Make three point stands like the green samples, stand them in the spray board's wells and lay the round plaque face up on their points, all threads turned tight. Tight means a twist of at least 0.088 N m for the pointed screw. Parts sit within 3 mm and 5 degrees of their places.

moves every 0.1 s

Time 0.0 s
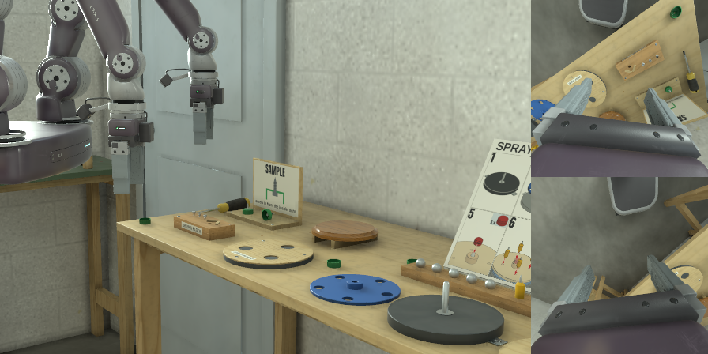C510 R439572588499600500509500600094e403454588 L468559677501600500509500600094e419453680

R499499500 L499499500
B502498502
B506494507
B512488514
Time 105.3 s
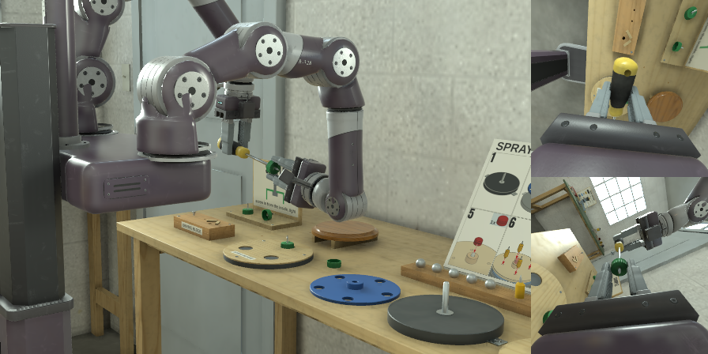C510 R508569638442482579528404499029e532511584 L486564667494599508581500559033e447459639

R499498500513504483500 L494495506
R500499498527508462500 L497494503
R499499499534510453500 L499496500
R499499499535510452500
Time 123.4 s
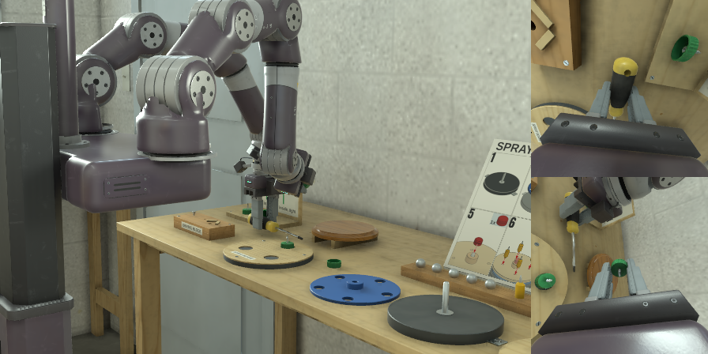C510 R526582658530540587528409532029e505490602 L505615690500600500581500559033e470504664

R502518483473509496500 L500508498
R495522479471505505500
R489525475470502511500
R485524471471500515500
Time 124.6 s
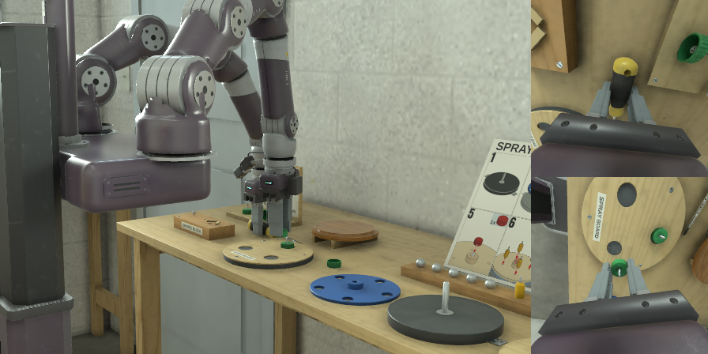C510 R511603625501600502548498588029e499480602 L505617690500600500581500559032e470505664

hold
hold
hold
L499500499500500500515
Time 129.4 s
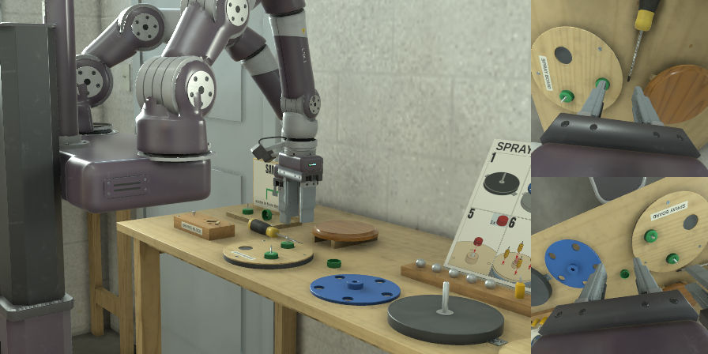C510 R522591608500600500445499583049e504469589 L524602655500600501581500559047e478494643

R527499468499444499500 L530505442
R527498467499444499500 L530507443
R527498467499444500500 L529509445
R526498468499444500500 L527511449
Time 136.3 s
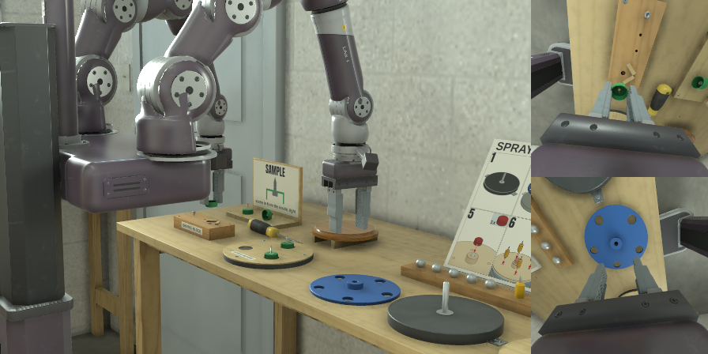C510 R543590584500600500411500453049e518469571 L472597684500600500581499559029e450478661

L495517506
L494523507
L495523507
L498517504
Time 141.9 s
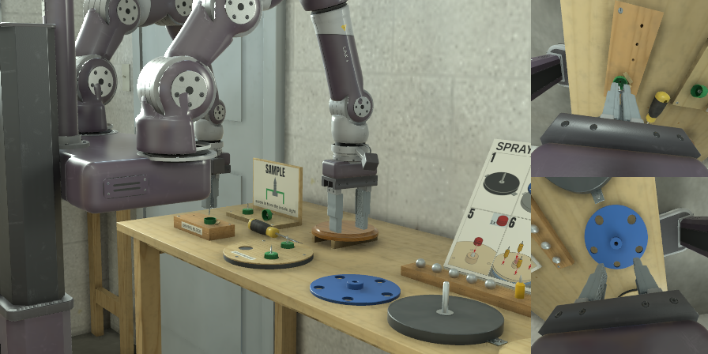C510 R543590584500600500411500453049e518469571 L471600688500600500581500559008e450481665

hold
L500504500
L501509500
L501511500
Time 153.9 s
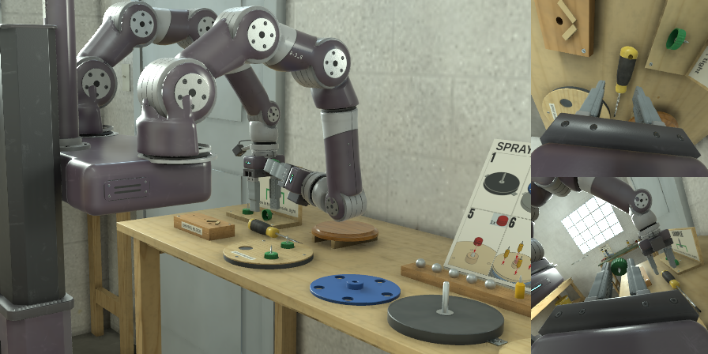C510 R508568638442483580577523560029e527512581 L505602688501600497581501559050e465495661

R499499499512503484500 L500504506504500501500
hold
L499500499
hold
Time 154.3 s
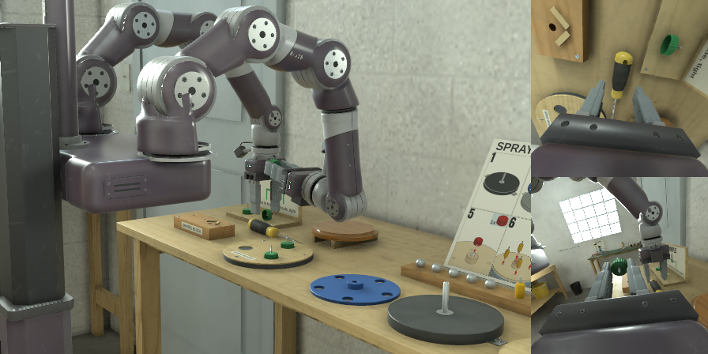C510 R508568637442482580580506559029e528512581 L505604690500600500581500559050e466496661

L499503499
L498511500
L498519500
L498523500
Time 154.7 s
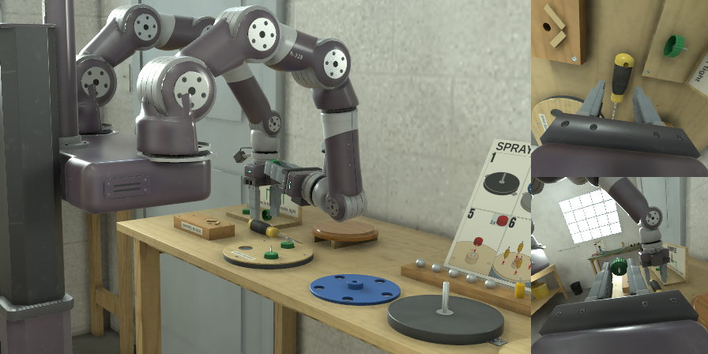C510 R508568637442482580580506559029e528512581 L505608690500600500581500559050e467500662

L499522500
L499518499
L499511499
hold
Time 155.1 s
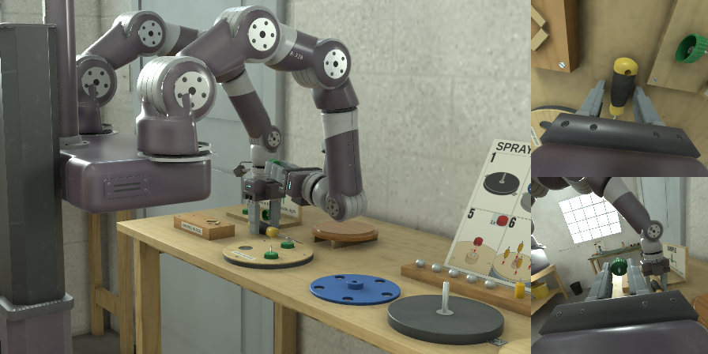C510 R508568637442482580580506559029e528512581 L505616690500600500581500559050e468506663

hold
hold
L499499500500500500460
L499499500500500500460
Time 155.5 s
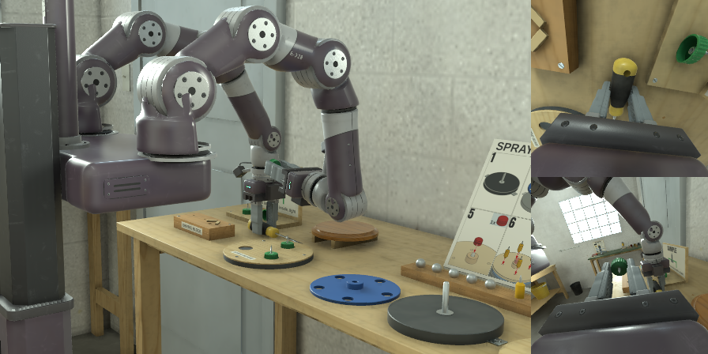C510 R508568637442482580580506560029e528512581 L505616690500600500581500559033e468506663

L499499499500500500467
hold
L499497499
L499492499
L498482498501500500500
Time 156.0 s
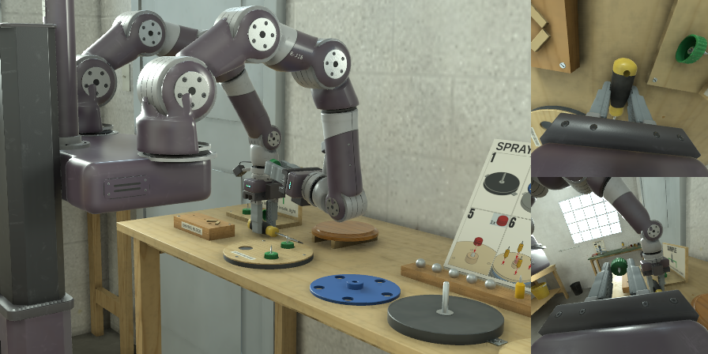C510 R508568637442482580580506560029e528512581 L505615690500600500581500559032e468505663

L496471497
L492459494501500501500
L487449490501500502500
L482444485502500503500
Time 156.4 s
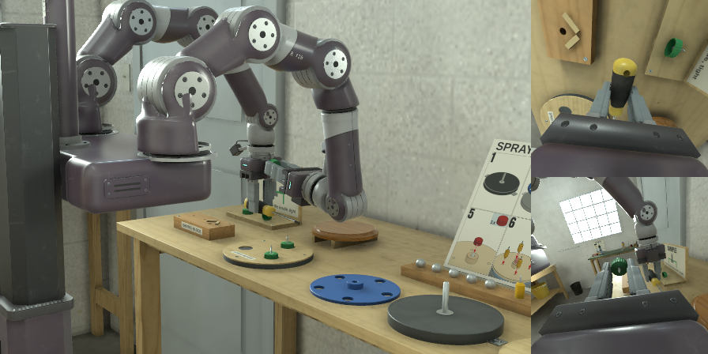C510 R508568637442482580580506560029e528512581 L502600688500600502581499559032e464491659

L478442481502500503500
L475442480502500502500
L474443480501500503500
L475445480501500503500
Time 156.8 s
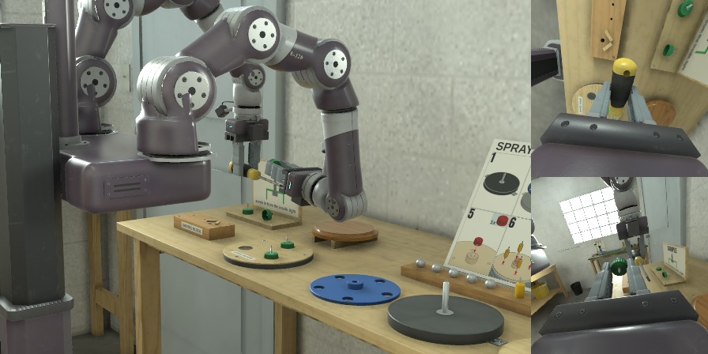C510 R508568637442482580580506560029e528512581 L492576680497600506581499559032e452470648

L477450482501500503500
L481459485501500502500
L487471489501500502500
L492483494
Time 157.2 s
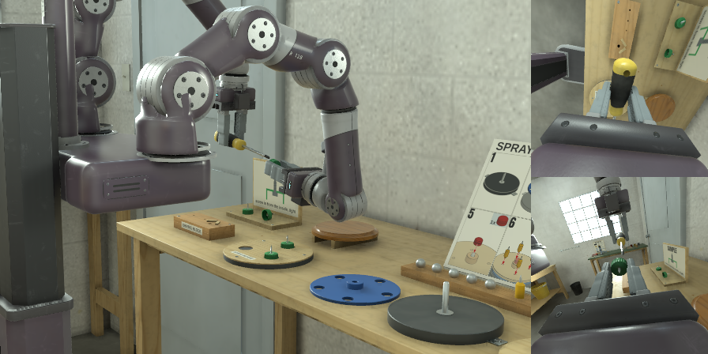C510 R508568637442482580580506560029e528512581 L484559674495600508581499559032e442459640

hold
L499498499
hold
hold
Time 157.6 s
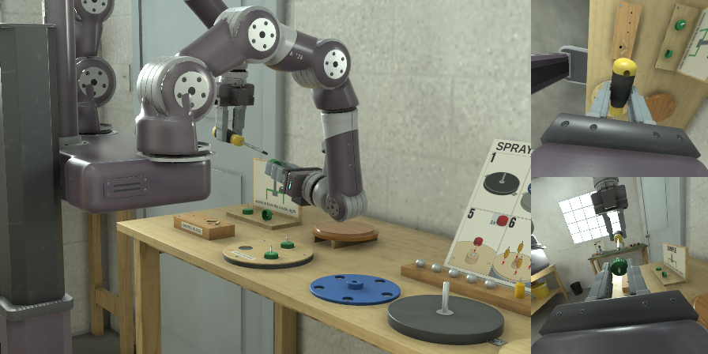C510 R508568638442482580580506560029e528512581 L483557673494599508581500559032e441458639

L499503498
L500507496
L502510494500501500500
L504510493
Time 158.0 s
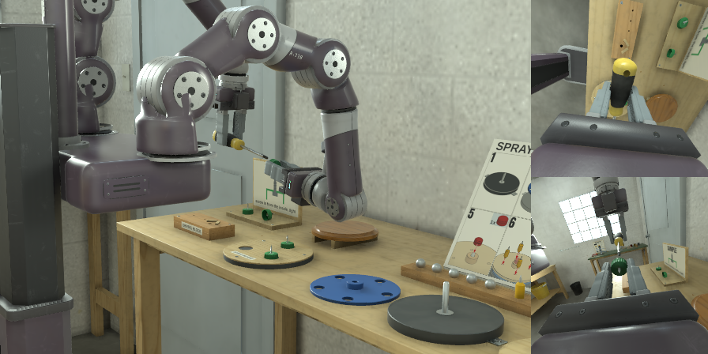C510 R508568637442482580580506559029e528512581 L484560672494599508581500559032e442459639

L504507493
L504503493
hold
hold
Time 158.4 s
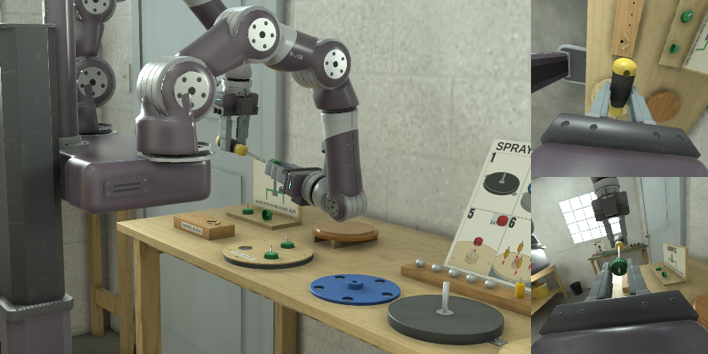C510 R508568637442482580580506560029e528512581 L486562669494599508581500558032e444460639

hold
L500500497
L501500495
L502501493
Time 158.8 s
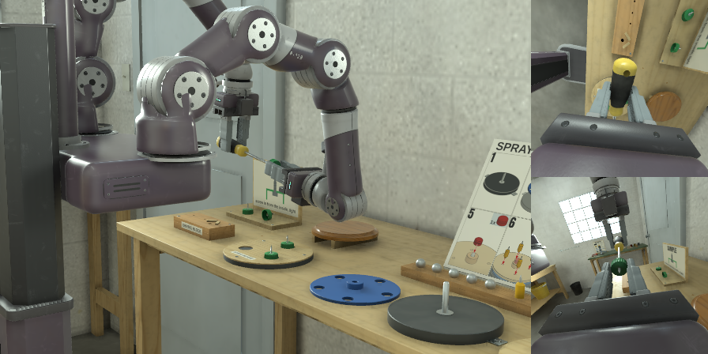C510 R508568637442482580580506560029e528512581 L486563668494599508581500558032e444460638

L503500493
hold
hold
L500500498
hold
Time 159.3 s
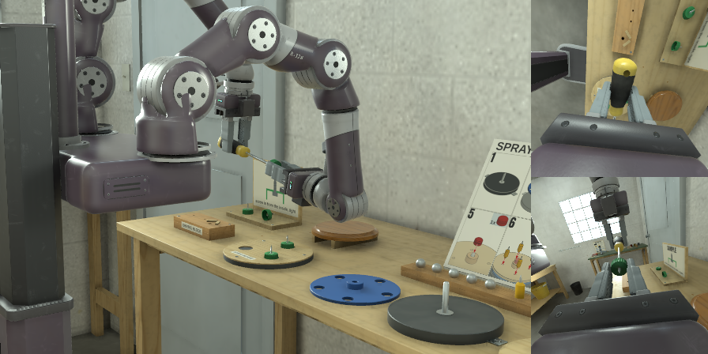C510 R509568637442482580580506560029e528512581 L487563667494599509581500558032e445460638

R498499502498499503500
R497499502486496519500
R497499501472492537500
R497499501465490547500 L500499497
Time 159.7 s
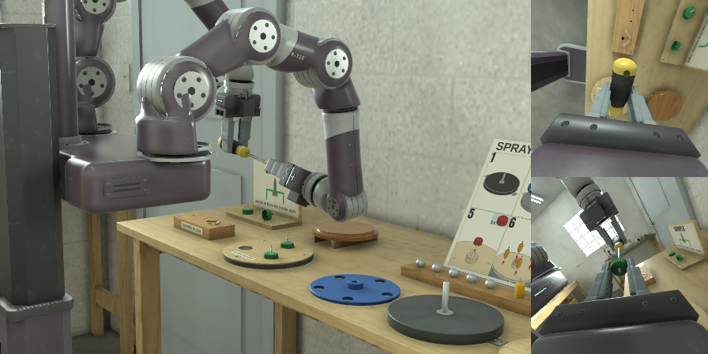C510 R508569637442483580565549558029e529512581 L487563667494599509581500558032e445460638

R498498501465490548500
R498498501464490549500
R498499501464489549500 L500500498
R498499502464489549500
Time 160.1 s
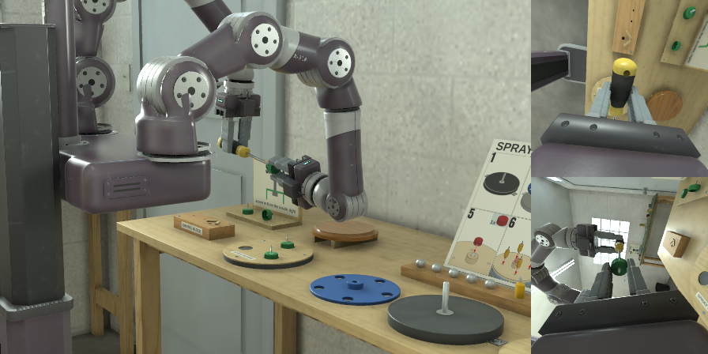C510 R508568637442482579503597523029e530511582 L487563667494599509581500559032e445460638

R498499502464490549500
R498499501464490549500
R498499501464489549500
R498498501464489548500
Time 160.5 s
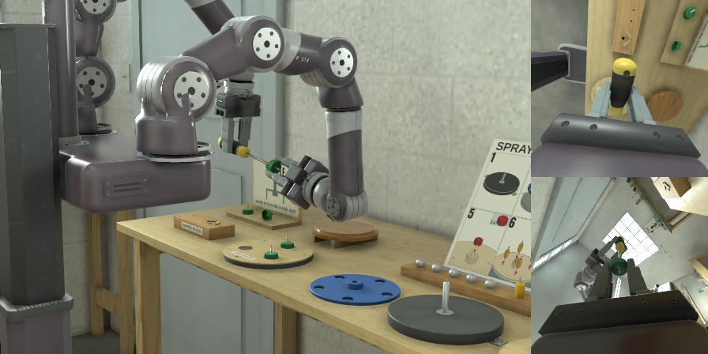C510 R508569637442483579438573471029e531511583 L487563667494599509581500559032e445461638

R498499501464490549500 L500499498
R498499501464490549500
R498499501464489549500
R498499501464489549500
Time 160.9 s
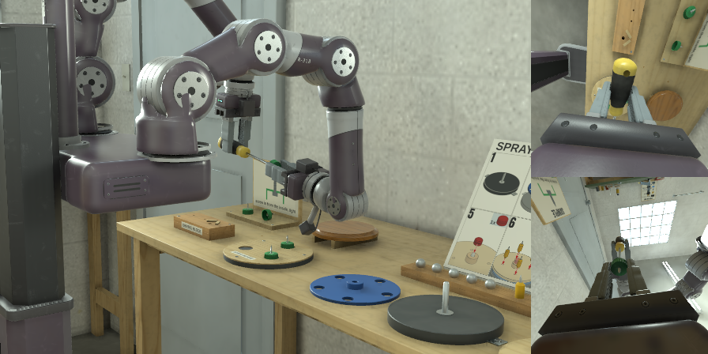C510 R508568637442483579420494440029e532511583 L487563667493599509581500558032e445460638

R498499501463490550500 L500499498
R498499501464490550500
R498499501464490550500
R498499501464489549500
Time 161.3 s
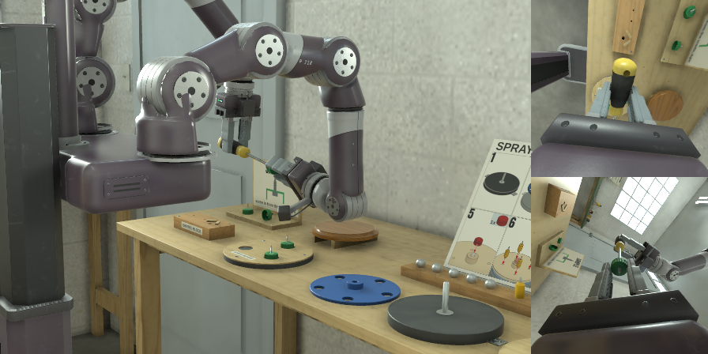C510 R508569637442483580463419455029e532511584 L487563667493599509581500558032e445460638

R498498501464489548500
R498499501464490549500
R498499501466491547500
R498499501479494529500 L497499502
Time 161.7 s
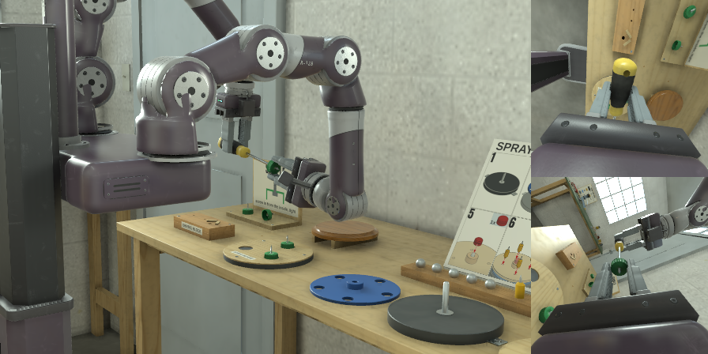C510 R508568637442483580528404500029e533511584 L487563667494599508581500558032e445460638

R498499501494498508500 L495497506
R498499500513504483500 L495495506
R500499499527508463500 L497494503
R500499499534510453500 L498496500
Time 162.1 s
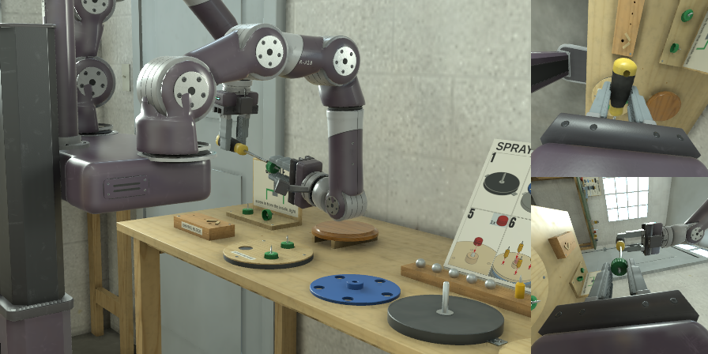C510 R508568638442483580496403476029e532511584 L486561669494599508581500558032e443460638

R499499499535510451500
R499499499536511451500
R499499500536511451500e501500501 Le501501501
R499500500536510451500
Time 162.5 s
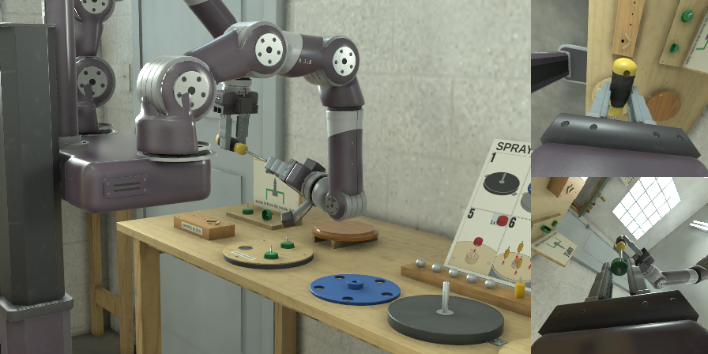C510 R508568637442483580434453442029e532511584 L485561669494599508581500558032e443460638

R499499500535510452500
R499499499536511451500
R499499499536511451500
R499499499536510451500
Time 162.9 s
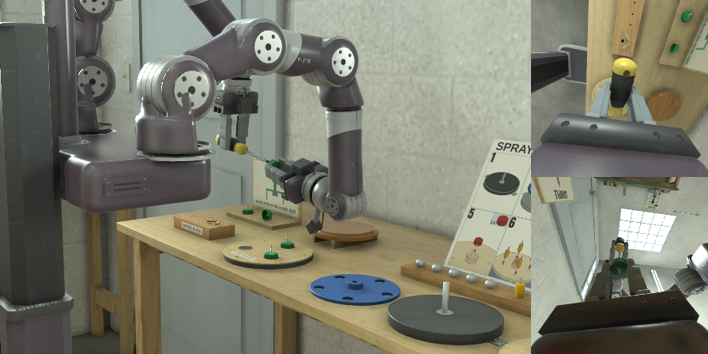C510 R508568637442482580422539452029e531511584 L485561669494599508581500558032e443460638

R499499500535510452500
R499499500535511452500
R499499499535511452500
R499499499536511451500
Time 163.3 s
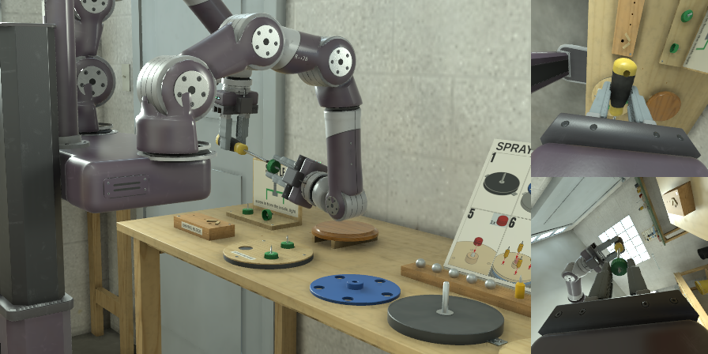C510 R508568637442483580469595498029e530511583 L486561669494599508581500558032e443460638

R499500499536510451500
R499499499535510452500e499501499
R499499499536510451500 Le501502499
R499499500536510451500 L499501499
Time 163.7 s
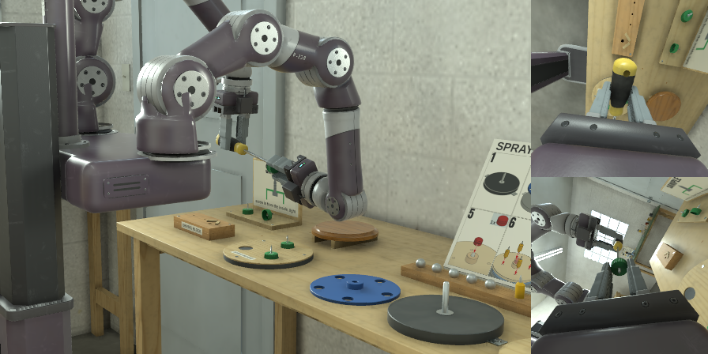C510 R508569637442483580539580546029e529511582 L486562669494599508581500558032e443460638

R499499500536510451500 L499503499
R499499499536511452500 L500502498
R499499499533510456500 L501501497
R499499499521506471500 L503500494
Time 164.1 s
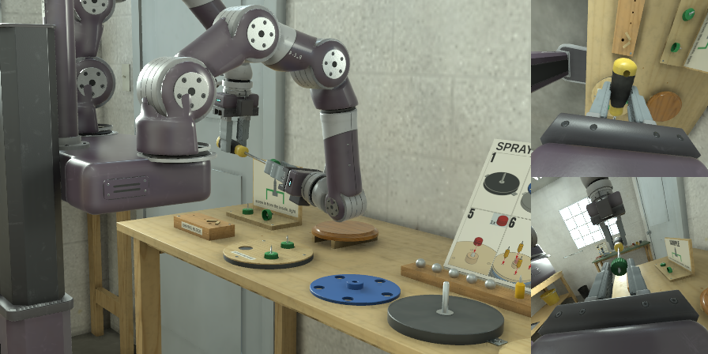C510 R508568637442483580580511560029e527512581 L486563668494599508581500558032e444461638

R499499499508502489500 L504500493
L502500495
hold
hold
hold
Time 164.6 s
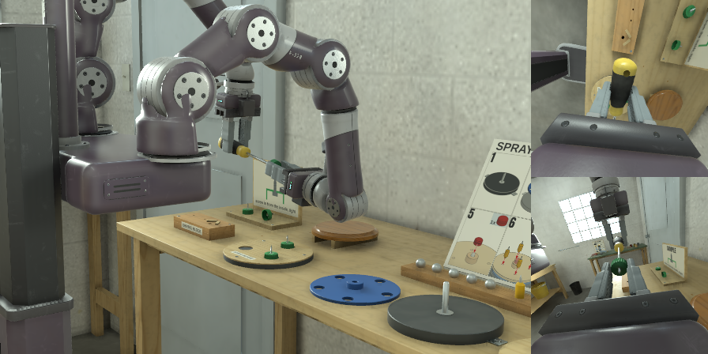C510 R509568637442483580580505559029e527512581 L487563667494599509581500558032e444461638

R498499502485496520500
R498499502471491540500 L500499498
R498499501465489548500e506498506 Le501500500
R498499501463489549500
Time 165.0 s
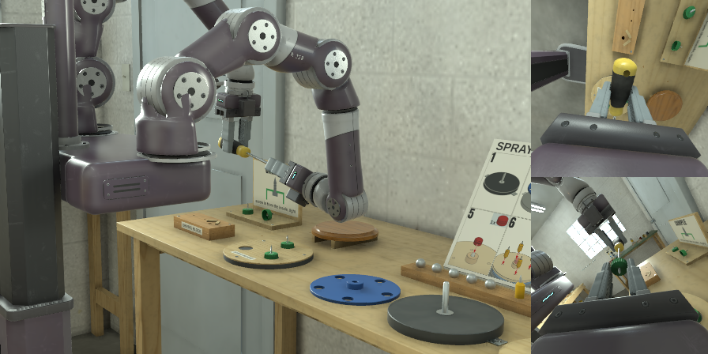C510 R508568637442482579560557556029e529512582 L487563667494599509581500559032e445461638

R498499501463490550500
R498499501463490550500
R498498501464489550500
R498499501463489550500
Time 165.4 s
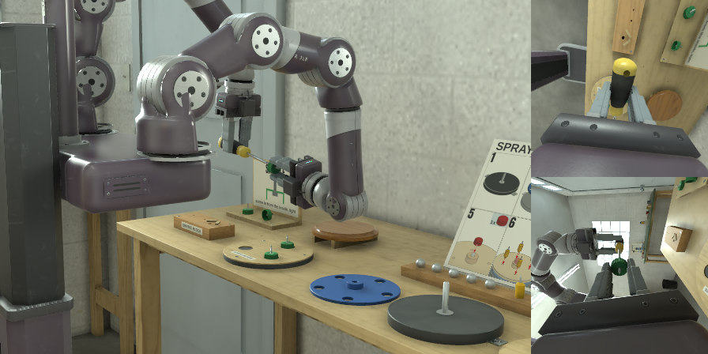C510 R508568637442482580494598517029e530511583 L487563667494599509581500559032e445461638

R498499501463489549500 L500500498
R498499501464489549500
R498499501464490550500
R498499501463490550500
